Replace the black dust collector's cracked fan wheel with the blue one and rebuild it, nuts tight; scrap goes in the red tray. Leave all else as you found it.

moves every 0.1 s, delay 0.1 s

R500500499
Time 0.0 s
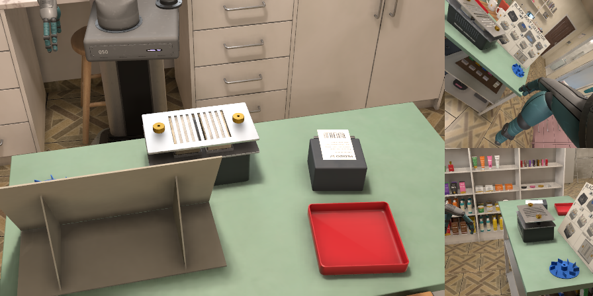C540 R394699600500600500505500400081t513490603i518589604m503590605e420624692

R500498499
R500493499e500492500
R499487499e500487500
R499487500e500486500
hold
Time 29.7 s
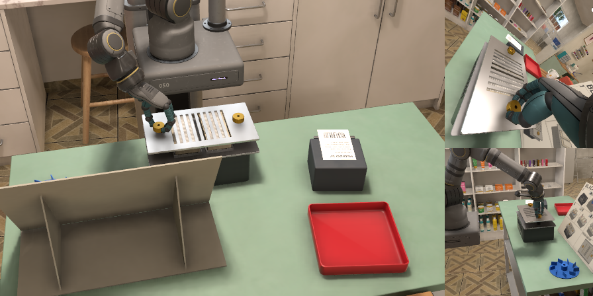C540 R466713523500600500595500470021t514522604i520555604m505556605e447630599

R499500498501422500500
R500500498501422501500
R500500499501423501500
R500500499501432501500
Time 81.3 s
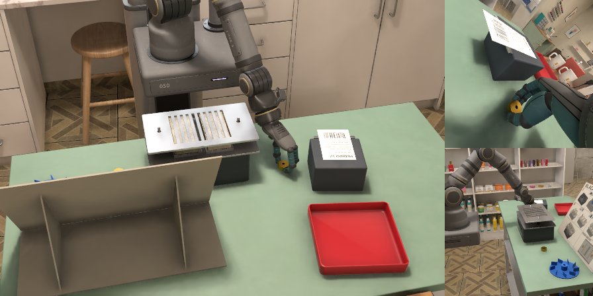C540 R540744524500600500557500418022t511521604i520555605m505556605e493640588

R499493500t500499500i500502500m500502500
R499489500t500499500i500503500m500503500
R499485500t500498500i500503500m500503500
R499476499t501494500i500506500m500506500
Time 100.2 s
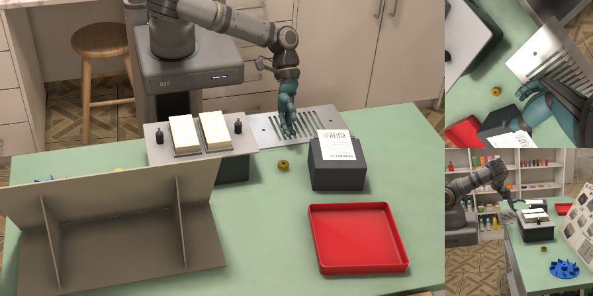C540 R546728541519525405495597525048t513509605i520570605m505570605e471657570

hold
hold
hold
hold
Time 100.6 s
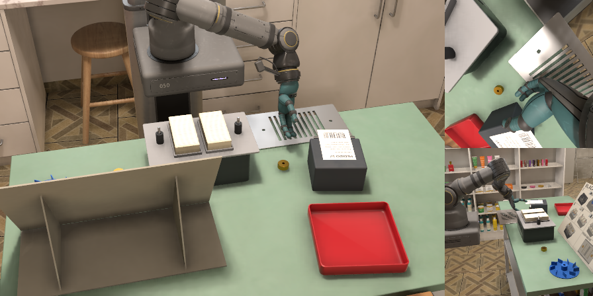C540 R546728540519525405495597524048t513509605i520570605m505570605e471657568

hold
R500497497499497501500
R500494491497492502500
R500489484494485505500
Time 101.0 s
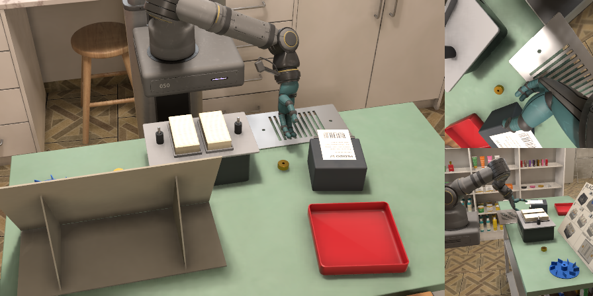C540 R546728540521524405494597524048t513509605i520570605m505570605e471657569

R499485477491478508500e484483508
R497480472487470512500e480477513
R494476468483463517500e477472518
R490472467478457523500
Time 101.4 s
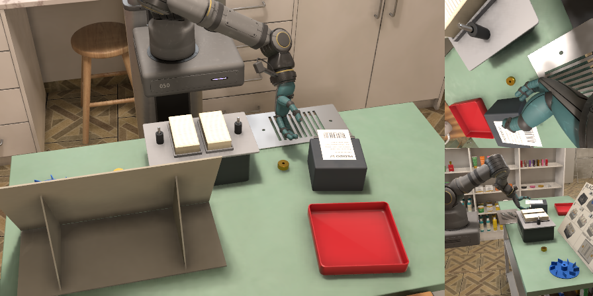C540 R547723533542518411481598511048t513509605i520570605m505570605e467653571

R485470467474453529500
R477470468471449535500
R467472470468447541500e475464538
R455476474467447547500e478465542
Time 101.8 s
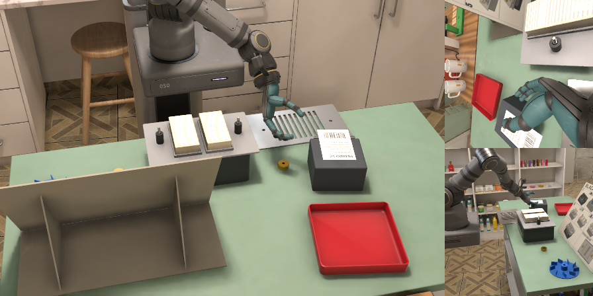C540 R543713523577516438456584468048t513509605i520570605m505570605e459642579

R443481477466447553500e482467545
R429487481468448557500e489469547
R417491485471450561500e495472548
R406495490476454562500
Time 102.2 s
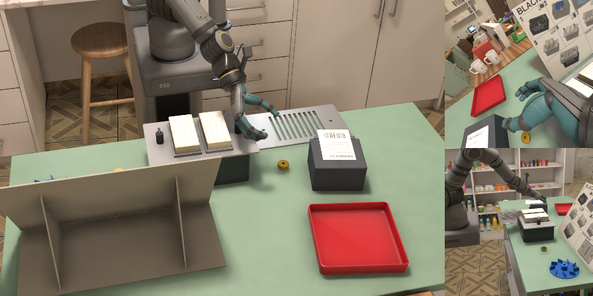C540 R529708518586543472453542422048t513509605i520570605m505570605e453631593

R400497497481457561500
R398498503488462558500
R402498509494467553500
R412498513498473546500
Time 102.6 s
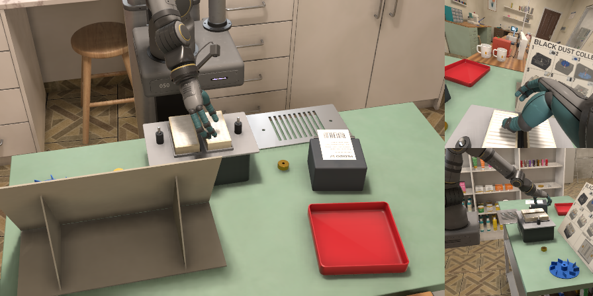C540 R493709517543590492490496401048t513509605i520570605m505570605e454624607

R426497515501478537500e515492520
R444497513503484527500
R464497510503490517500
R481498505502495509500
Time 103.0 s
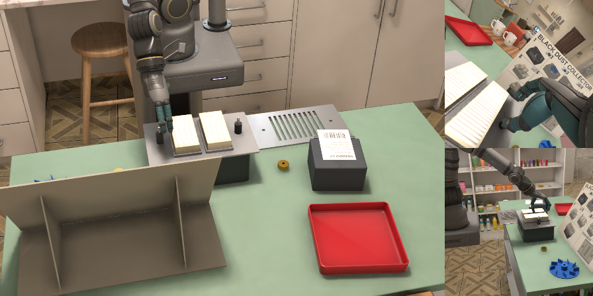C540 R469708522505600499515498401048t513509605i520570605m505570605e458621614

hold
R498499500
hold
hold
R500502500t500501500i500499501
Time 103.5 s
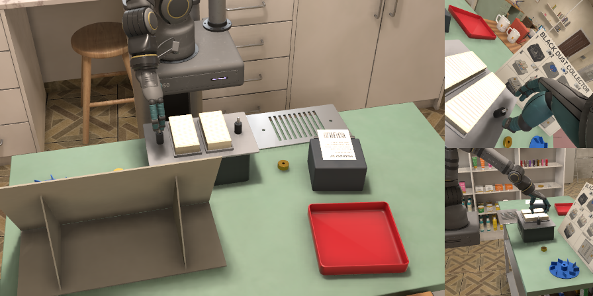C540 R466708523500600500518500402048t513509605i520570605m505570605e459621615

R500511501t500507500i500493501m500494501
R501522501t500513500i500488500m500489500
R501530501i500488500m500488500
R501531500t500511500i500487500m500488500
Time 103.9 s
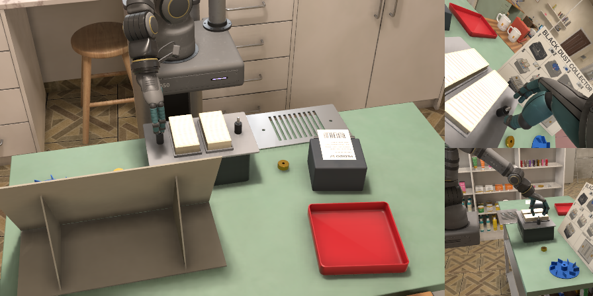C540 R466712523500600500518500402033t513517605i520562606m505563605e458621614

R500526500t500506500i500495500m500493500
R500519500t500505499i500496499m500498499
R500512500t499500500i500496500m500498500
Rt499504500i500496500m500495500
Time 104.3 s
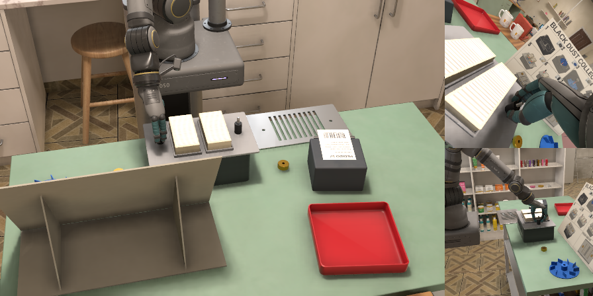C540 R466720523500600500518500402016t513525604i520554605m505555605e454623609

R500503500t500504499i500497499m500498500
Rt501509497i499496498m500497498
Rt501507497i499497498
Rt501507498i499496499
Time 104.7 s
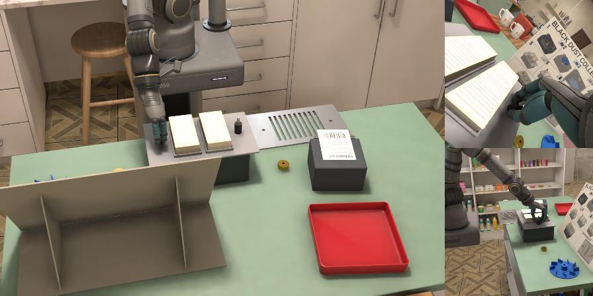C540 R466721523500600500518500402012t513527604i520552605m505552605e454624608

hold
Rm500497499
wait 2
R499496499
R499492500
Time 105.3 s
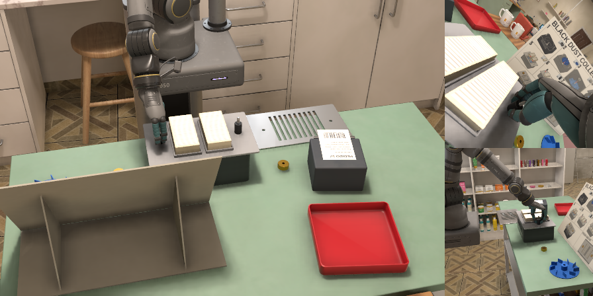C540 R466721523500600500518500402012t513527604i520552605m505552604e454624608

R500486500
R500480500t500508498i499495498
R500474499
R499468499
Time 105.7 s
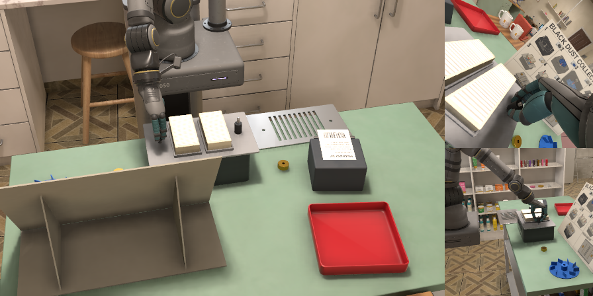C540 R466717523500600500518500402012t513527604i520551605m505552604e455623610

R499464499
R497465500
R487478501500504500500t501510497i499495499m500495499
R474494502500508500500t501508498i499496499m500496499
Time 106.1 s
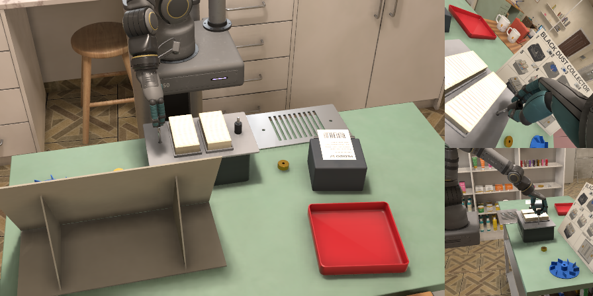C540 R466707523500600500518500402012t512527604i520551605m505552604e460621616

R461512503500514500500
R452525504500517500500
R448535505500519500500
R447539505500519500500t502509497i499495498
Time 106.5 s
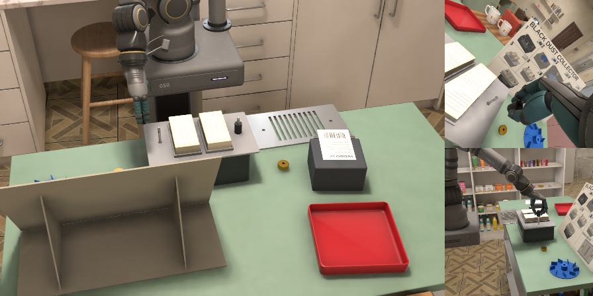C540 R456708524500600500506500400012t512527604i520551605m505552605e460621617

R448542505500520500500t502511496i499494498m500495498
R450544505500520500500t502512496
R452547505500520501500
R454548505500519501500i499493498
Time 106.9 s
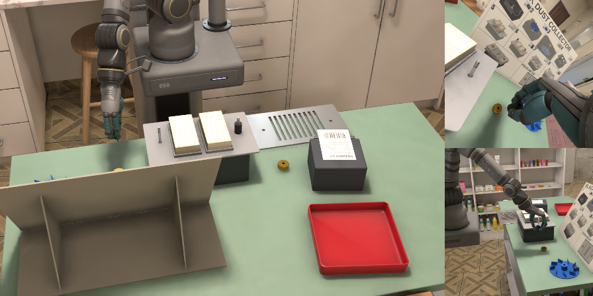C540 R439721526501600500484500401011t513528604i520551605m505552605e453623611

R460548504500518501500
R468546504500516501500
R480538502500512501500
R489527501
